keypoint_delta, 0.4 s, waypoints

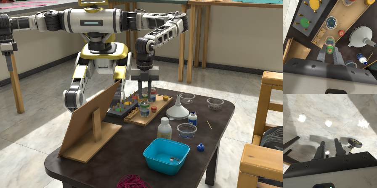R -613 413 1292, -1 100 0, -45 0 90, 30. L 10 479 1105, 0 100 0, 100 0 -4, 24. Base. Camera 586, 0 39 92, 100 1 0

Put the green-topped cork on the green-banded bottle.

R500500500 L500505500476501501524501499 B500500500
